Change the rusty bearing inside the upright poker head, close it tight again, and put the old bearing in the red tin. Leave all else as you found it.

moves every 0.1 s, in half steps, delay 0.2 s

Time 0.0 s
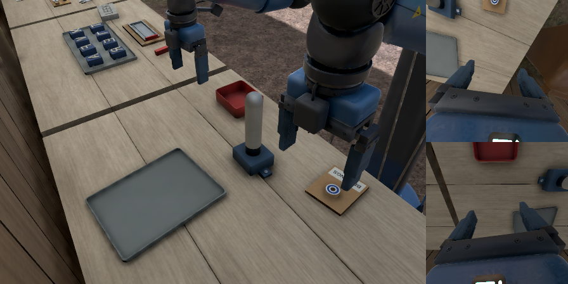C542 R472609434500600500565500424094e542571466 L525587330500600500565500424094e591553368

hold
B497498506
B488491521
B479484538
L505494508 B474480547
B475481545
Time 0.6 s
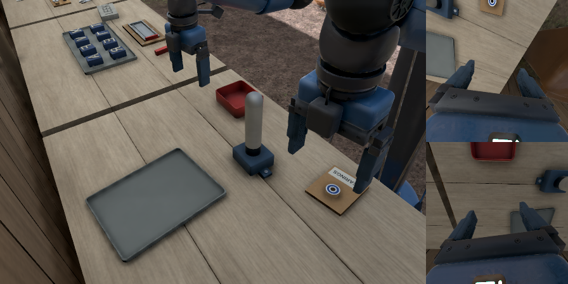C542 R474610430500600500568500427094e543571466 L530587329500600501568500427094e593553370

B482487532
hold
hold
hold
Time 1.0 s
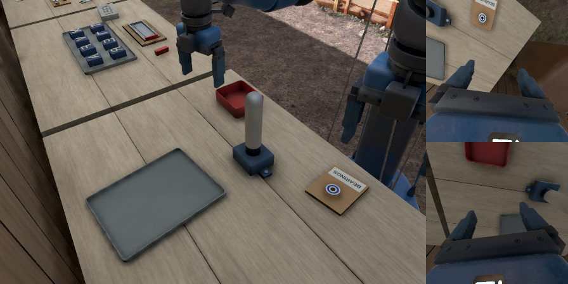C542 R481608427500600499576500435094e544571468 L549585333499600499576500435094e607553379

hold
hold
hold
hold
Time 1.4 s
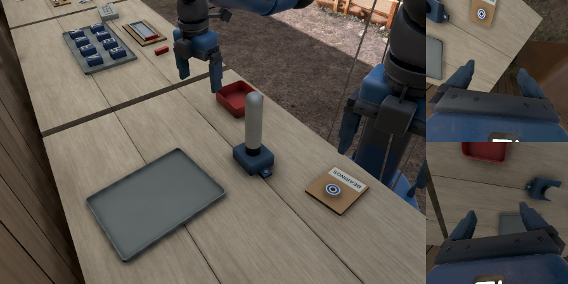C542 R479610423500600501576500435094e544571467 L547588329500600501576500435094e607553378

hold
hold
R497502494
R494502501 L496506500500502500472
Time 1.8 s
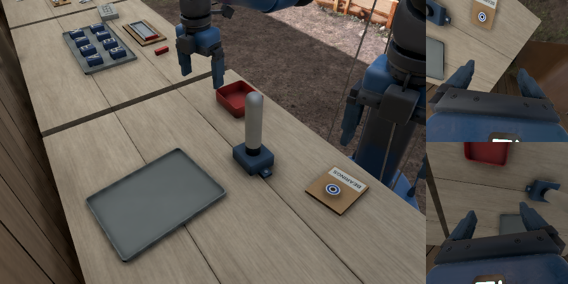C542 R480609426500600500576500435094e544571468 L548586332500600500576500435094e607553379

R474500523 L489512527500510500500
R456498543 L479522554500520500500
R449498549 L470532577500530500500
R454498541 L461540588500536500500
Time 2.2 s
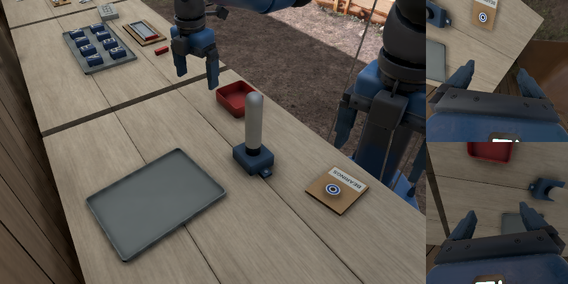C542 R476609428500600500576500435094e543571468 L546589334500600500572500431087e607554380

R474500521 L457546589500538500500
L458546585500536500500
L458546585500536500500
L459544587502536502500
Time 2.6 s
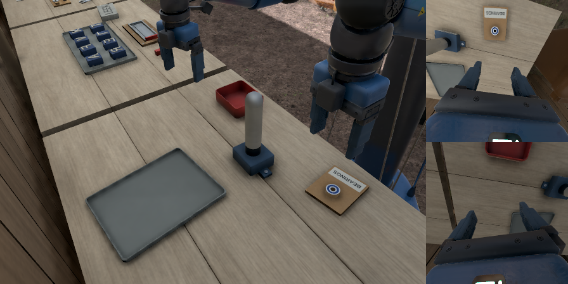C542 R468609435500600500576500435094e538569470 L536599356500600500548500412066e605559392

R502498502 L457542589502536502500
L453542587500536500500
L448542586500536500500
L446540582500534500500
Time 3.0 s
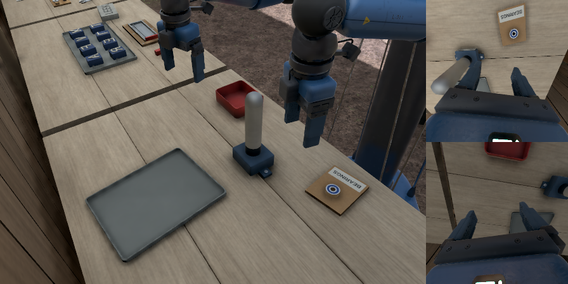C542 R469609435500600500576500435094e538569470 L526609375500600500522500402066e602559400

L443534570500530502500
L441526554500524502500
L449514529
L461502510
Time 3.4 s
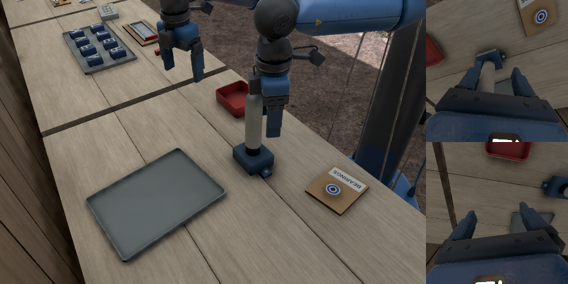C542 R468609435500600500576500435094e538569470 L516617390501600500501500400066e595554405

L480498500
L494498499
hold
hold
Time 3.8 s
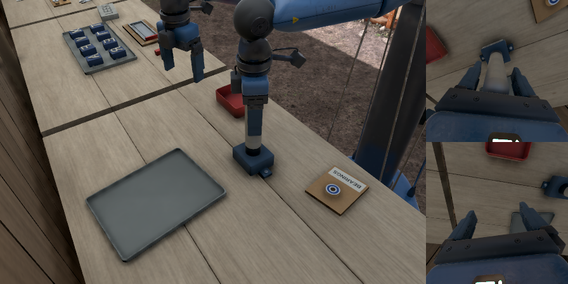C542 R468609435500600500576500435094e538569470 L509618392500600500498500400066e586545406

L500498500500502500500
hold
hold
hold
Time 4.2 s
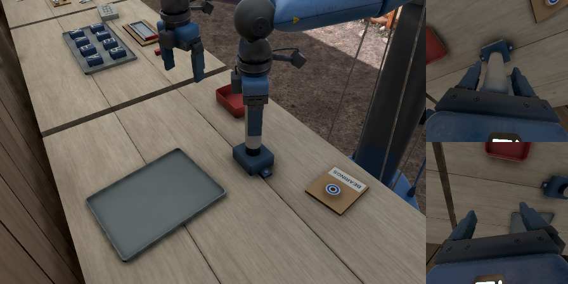C542 R469609435500600500576500435094e538569470 L509618392500600500497500400066e586544406

R500498502 L502494502502500500460
L503490506502500500460
L502494504500500500460
R502500500 L502498502
L502500500500500500460
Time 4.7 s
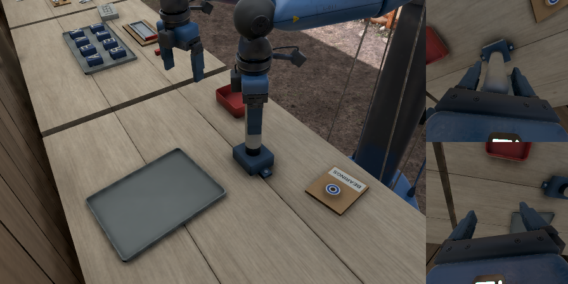C542 R468609435500600500576500435094e538569470 L509616393500600501497501400065e586545406

L500500500500500500462
hold
L500500500502492500500
L500500500502456500500
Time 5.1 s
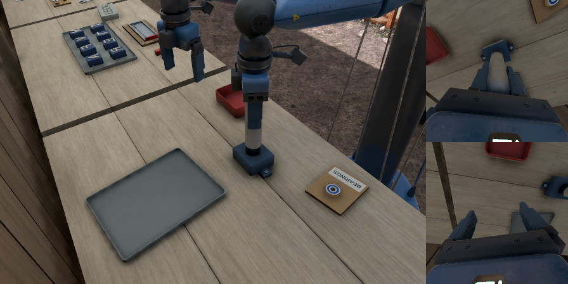C542 R469609435500600500576500435094e538569470 L509616393500600500497500400037e587545406

L500500500502418500500
L500500500502400500500
L500500500500396500500
L500500500500398500500
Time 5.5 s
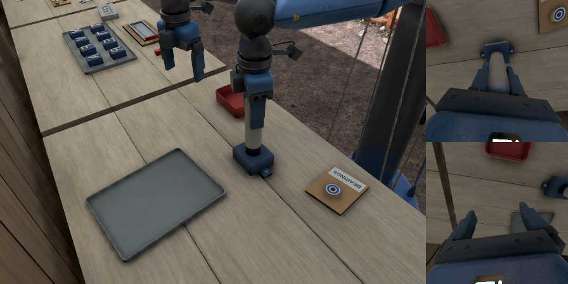C542 R469609435500600500576500435094e538569470 L509616393500600500537500407037e587545406

L500500500500398500500
L500500500500398500500
L500500500500398500500
L500500500502398500500
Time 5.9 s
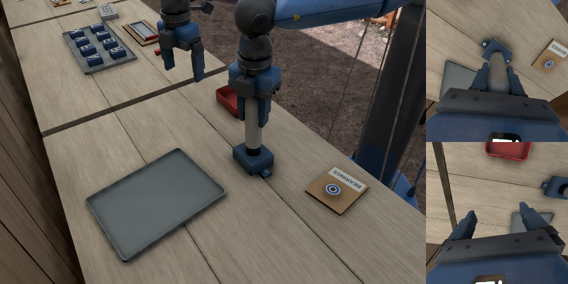C542 R469609435500600500576500435094e538569470 L509616393500600500592500460037e587546406

L500500500502400500500
L500500500502400498500
L500500500502398498500
L500500500502398498500
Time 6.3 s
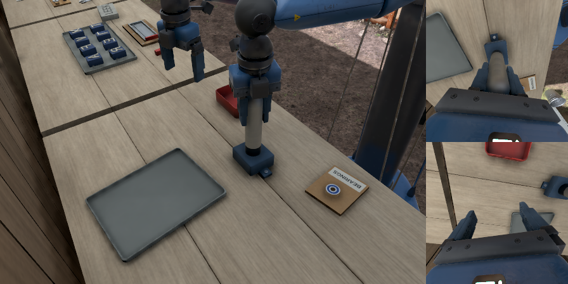C542 R469609435500600500576500435094e538569470 L509616393500600500594500535037e587546406

L500500500502398498500
L500500500502400498500
L500500500502406498511
L500500500502440500500
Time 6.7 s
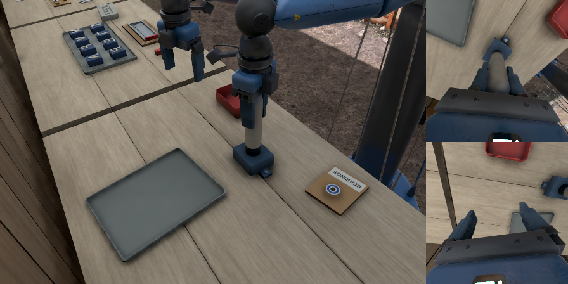C542 R469609435500600500576500435094e538569470 L509616393500600500542500591037e587546406

hold
hold
hold
hold
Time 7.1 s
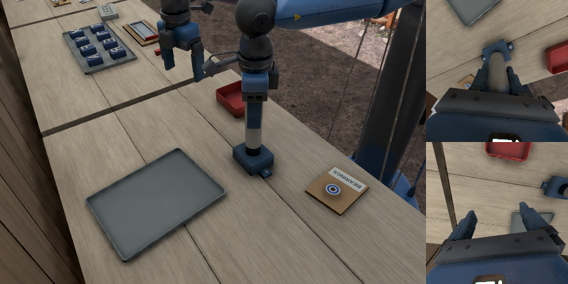C542 R469609435500600500576500435094e538569470 L509616393500600500508500600048e587546406

hold
hold
hold
hold
L500498502
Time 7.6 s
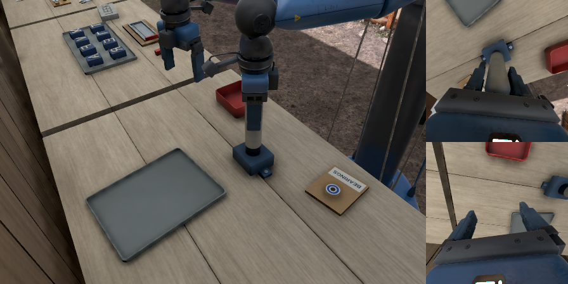C542 R469609435500600500576500435094e538569470 L509616393500600501508499600048e587546406

hold
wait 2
L502500502500546500500
L502500502500592500500
L500500500500606500500
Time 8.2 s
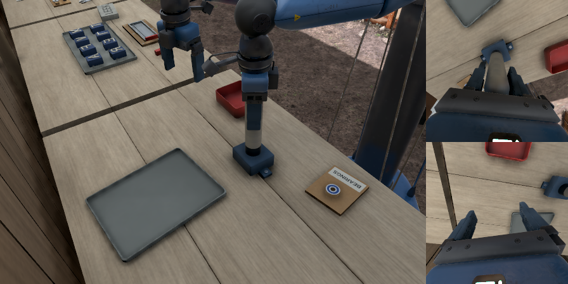C542 R469609435500600500576500435094e538569470 L509616393500600501522499598048e587546406

L500498500500608500500
L500498500500610502500
L500500500500608502500
L500500500500608500500
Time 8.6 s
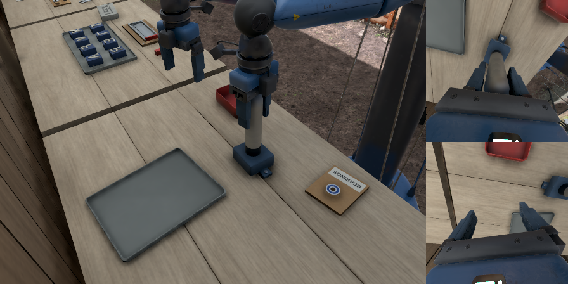C542 R469609435500600500576500435094e538569470 L509616393500600501586499550048e587546406

L500498500500608500500
L502500500500608502500
L502500500500608502500
L500500500500610500500
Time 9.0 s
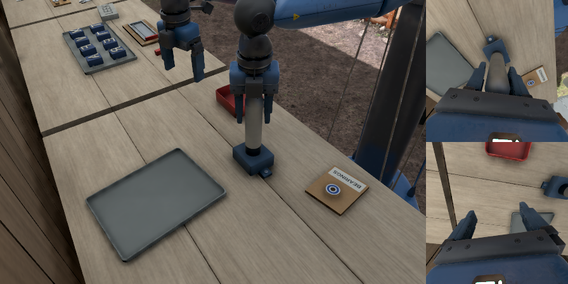C542 R469609435500600500576500435094e538569470 L509616393500600501596500471048e587546406

L500498500500610500500
L500498500500608500500
L500500500500608500500
L500500500500610502500
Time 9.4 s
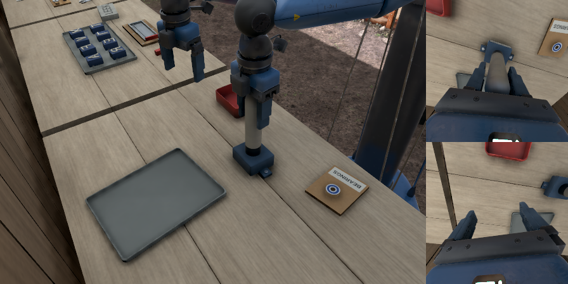C542 R469609435500600500576500435094e538569470 L509616393500600501543501410048e587546406

L502500502500610502500
L502500500500608500500
L500498500500608500500
L500498500500608502500
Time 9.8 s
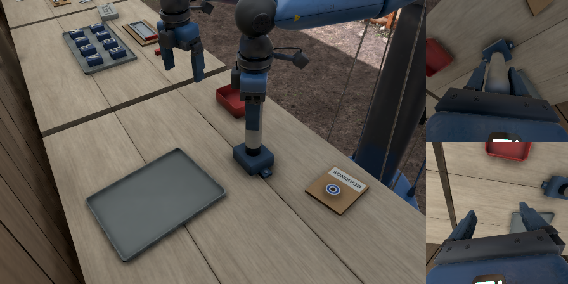C542 R469609435500600500576500435094e538569470 L509616393500600501463501407048e587546406

L500500500500608502500
L500500500500608500500
L500498500500610500500
L502500502500610502500
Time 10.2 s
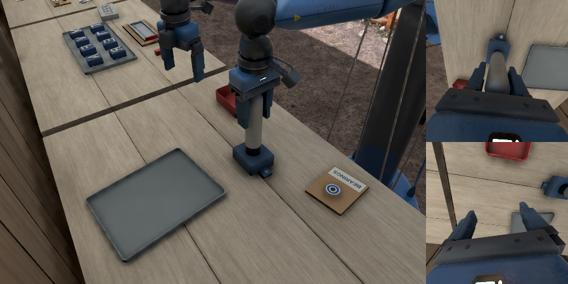C542 R469609435500600500576500435094e538569470 L509616393500600501407501464048e587545406

L502500500500608502500
L500500500500608502500
L498498500500602502460
L500498500500568500460
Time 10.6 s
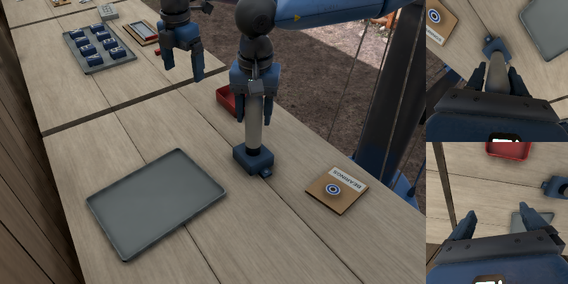C542 R469609435500600500576500435094e538569470 L509616393500600501411499545048e587546406

L500498500500532500460
hold
L500500502500502500470
hold
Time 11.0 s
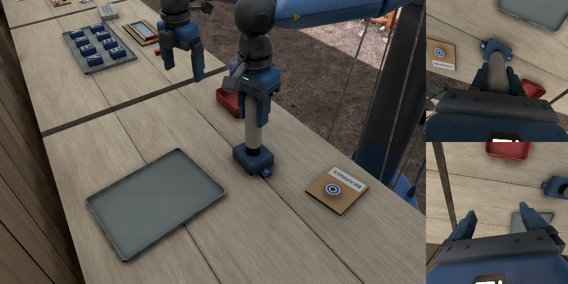C542 R469609435500600500576500435094e538569470 L509616393500600501430499571037e587545406

L500500502500500502490
L500500502500500502490
L500500502500492500490
L500500502500454500500
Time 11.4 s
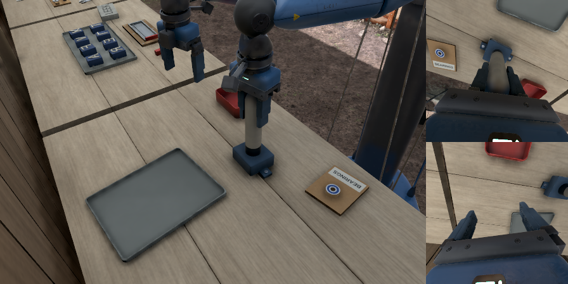C542 R469609435500600500576500435094e538569470 L509616393501600501430500572037e587545406

L500500502500412500500
L500500502500394500500
L500500502500390500500
L500500502500390500500
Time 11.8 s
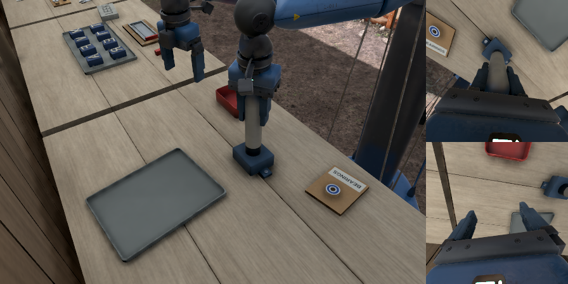C542 R469609435500600500576500435094e538569470 L509616393500600501406500535037e587545406

L500500502500390498500
L500500502500390498500
L502500502500390498500
L502500502500390498500
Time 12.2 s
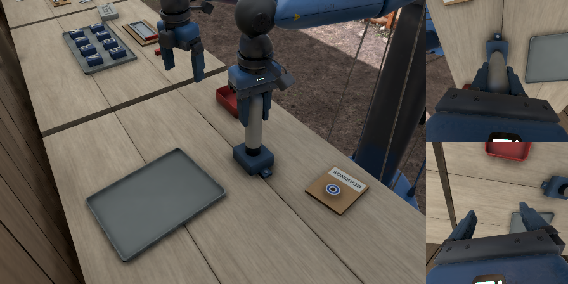C542 R469609435500600500576500435094e538569470 L509616393500600501417500445037e587546406

L502500502502390498500
L502500502502390498500
L502500502502390498500
L502500502502390498500
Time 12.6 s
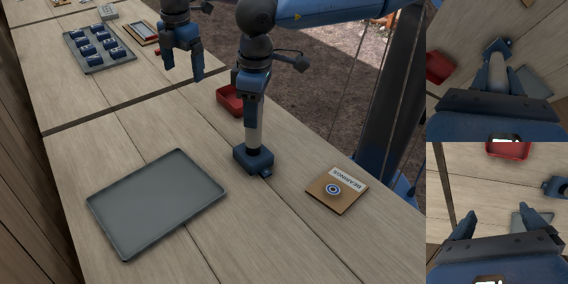C542 R469609435500600500576500435094e538569470 L509616393499600500485500401037e587546406

L502500502502390498500
L502500502502390498500
L502500502502390498500
L500500502502390498500
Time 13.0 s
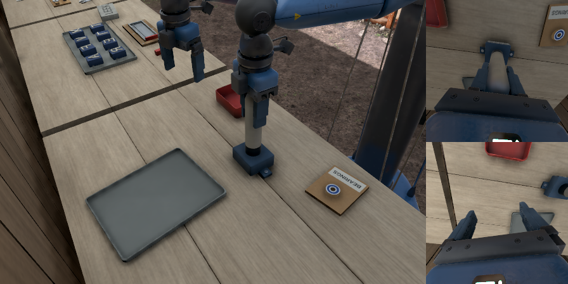C542 R469609435500600500576500435094e538569470 L509616393500600500563500423037e587546406

L500500502502390500500
L500500502502390500500
L500500502502390500500
L500500502502390500500
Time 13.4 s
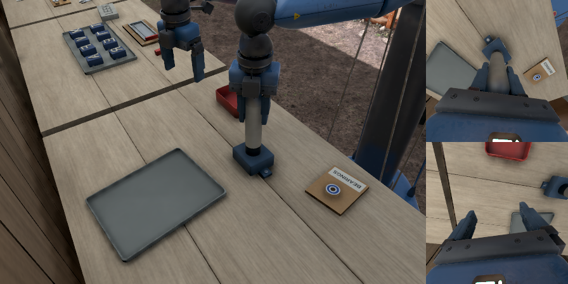C542 R469609435500600500576500435094e538569470 L509616393500600500599500485037e587546406

L500500502502390500500
L500500502502390500500
L500500502502390500500
L500500502502390500500
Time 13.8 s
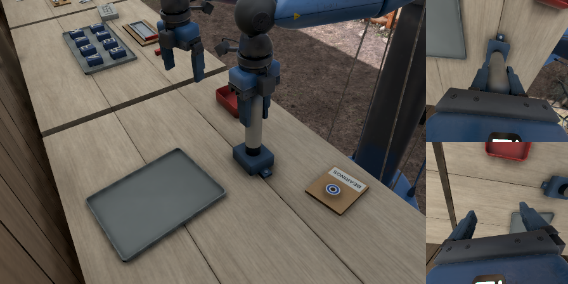C542 R469609435500600500576500435094e538569470 L509616393500600500571500571037e587546406

L500500502502398500510
L500500502502436500500
L500500502502476500500
hold
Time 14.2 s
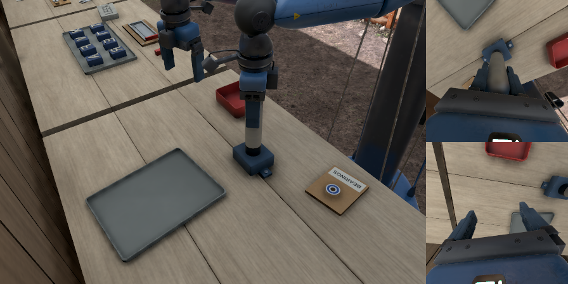C542 R469609435500600500576500435094e538569470 L509616393500600500512500599037e587546406

hold
hold
hold
hold
hold
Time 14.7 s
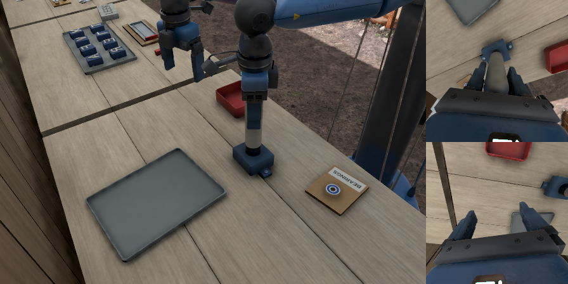C542 R469609435500600500576500435094e538569470 L509616393500600501508499600047e587546406

L500500500500546500500
L500500500500592500500
L500500502500608502500
L502500502500608502500
L502500500500608500500
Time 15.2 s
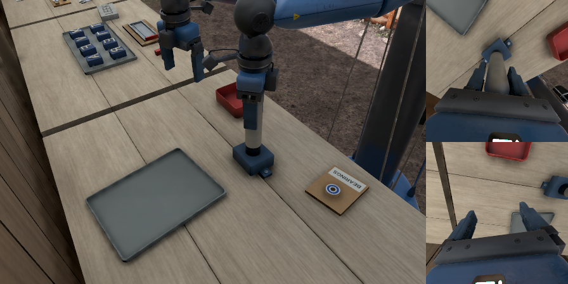C542 R469609435500600500576500435094e538569470 L509616393500600501550499587047e587546406

L500498500500610500500
L500498500500610502500
L500500500500608502500
L500500500500608500500
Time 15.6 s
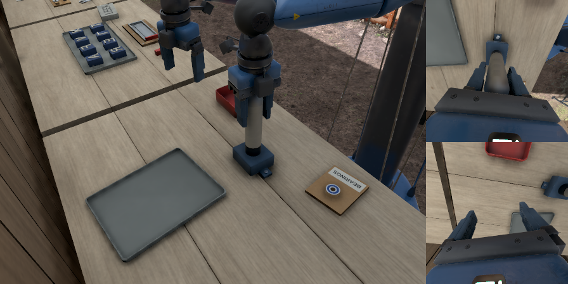C542 R469609435500600500576500435094e538569470 L509616393500600501598500522047e587546406

L500498500500608500500
L500498500500608500500
L502500500500610500500
L502500500500610502500
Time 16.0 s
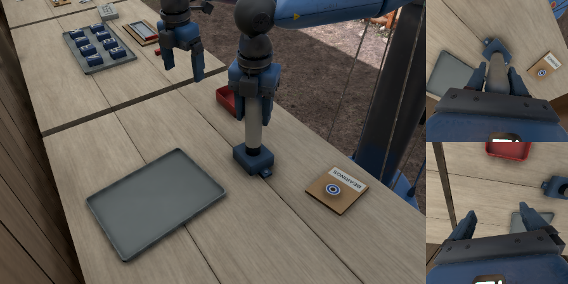C542 R469609435500600500576500435094e538569470 L509616393500600501582500443047e587546406

L502500500500608502500
L500498500500608500500
L500498500500608500500
L500500500500608500500
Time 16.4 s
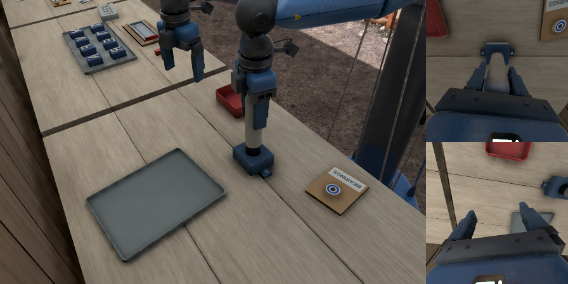C542 R469609435500600500576500435094e538569470 L509616393500600501524501403047e587546406

L500500500500610500500
L500498502500610502500
L500500502500608502500
L502500500500608500500
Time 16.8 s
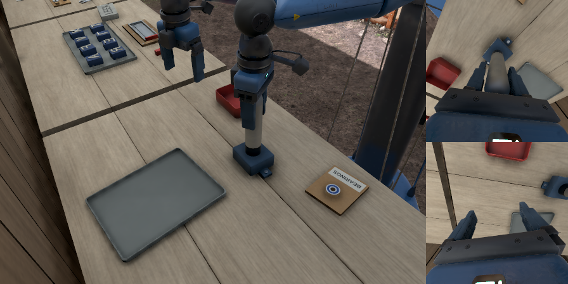C542 R469609435500600500576500435094e538569470 L509616393500600501436501423047e587546406

L500498500500610500500
L500500500500610502500
L500500500500608502500
L502500500500608500500
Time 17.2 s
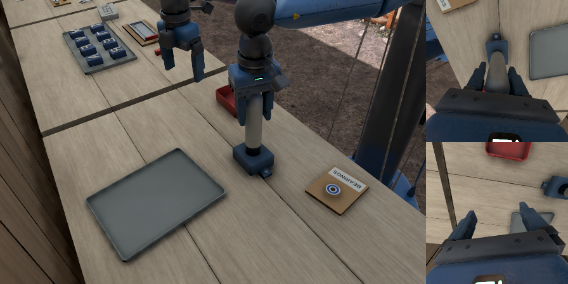C542 R469609435500600500576500435094e538569470 L509616393500600501400500495047e587546406

L500498500500602500460
L500498500500568502500
L500500500500532502500
L502500500500512500500
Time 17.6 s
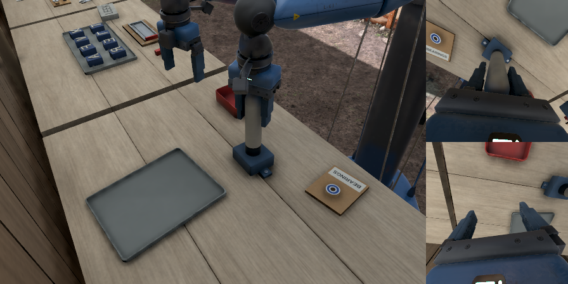C542 R469609435500600500576500435094e538569470 L509616393501600501421500561047e587545406

hold
hold
L500498502500498500490
L500498502500498500490
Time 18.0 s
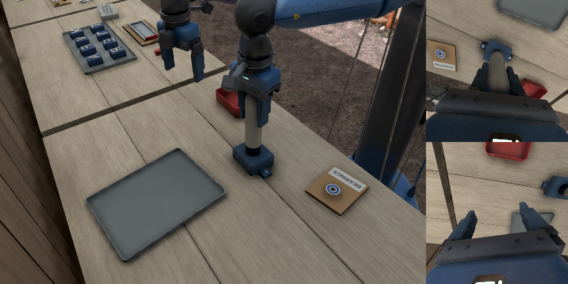C542 R469609435500600500576500435094e538569470 L509616393500600501431500572038e587546406

L500498502500492500490
L500498500500454500500
L500498500500412500500
L500498500500394500500
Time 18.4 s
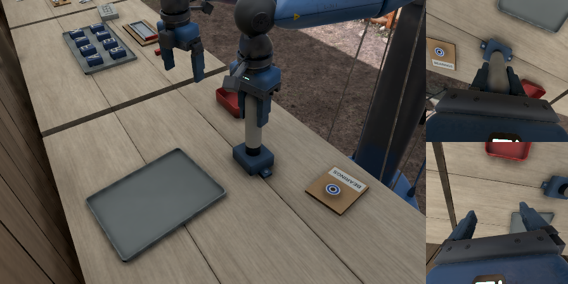C542 R469609435500600500576500435094e538569470 L509616393500600501426500567037e587546406

L500498500500392500500
L500498500500390500500
L500498500500390498500
L500498502500390498500
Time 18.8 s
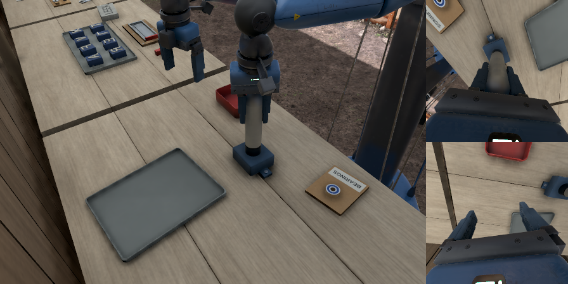C542 R469609435500600500576500435094e538569470 L509616393500600501400500494037e587546406

L502498502500390498500
L502498502500390498500
L502498502502390498500
L502498502502390498500
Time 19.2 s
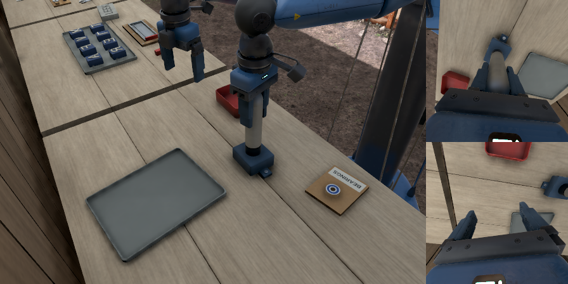C542 R469609435500600500576500435094e538569470 L509616393499600500446500416037e587546406

L502498502502390498500
L502498502502390498500
L502498502502390498500
L502498502502390498500
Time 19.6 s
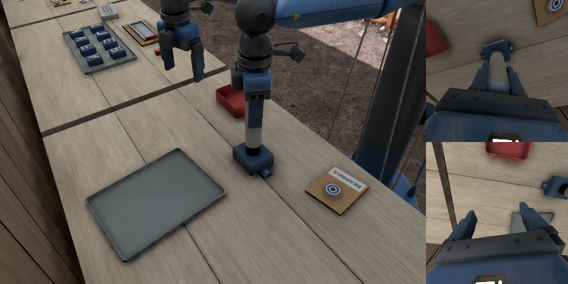C542 R469609435500600500576500435094e538569470 L509616393499600500526500404037e587546406

L502498504502390498500
L502498504502390498500
L502498504502390500500
L502498504502390500500
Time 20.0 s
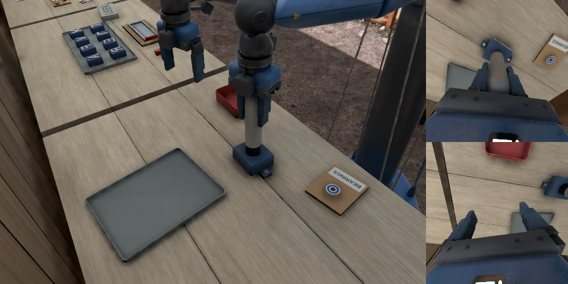C542 R469609435500600500576500435094e538569470 L509616393500600500589500455037e587546406

L500498504502390500500
L500498504502390500500
L500498504502390500500
L500498504502390500500
